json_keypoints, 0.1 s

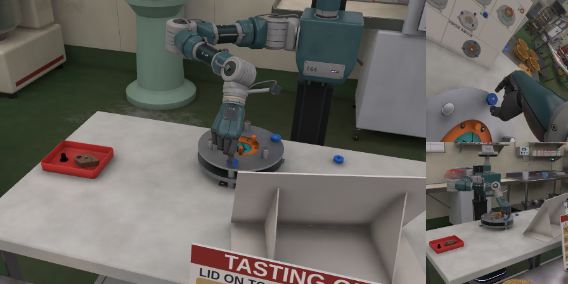R 594 -180 100, 0 0 -100, 100 3 0, 21, tips 10 22 124, 15 71 125, 7 43 65, -10 41 58, -22 41 53. Base. Camera 1509 14 718, -82 -22 -52, -27 96 2
{"arm": {"points": [594.0, -179.3, 220.1, 573.7, -180.6, 100.0, 614.5, -179.2, 100.1], "thumb": [9.7, 21.6, 123.9], "index": [14.9, 71.4, 125.4], "middle": [6.6, 43.3, 65.2], "ring": [-9.8, 41.2, 58.2], "little": [-21.7, 40.6, 52.8]}, "base": [0.0, 0.0, 0.000]}

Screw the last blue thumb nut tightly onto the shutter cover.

{"arm": {"points": [590.4, -174.0, 242.4, 566.0, -175.7, 122.4, 614.9, -173.2, 122.4], "thumb": [12.9, 16.6, 123.9], "index": [14.9, 76.4, 125.4], "middle": [6.6, 43.3, 71.2], "ring": [-9.8, 40.2, 64.2], "little": [-21.0, 40.2, 56.3]}}
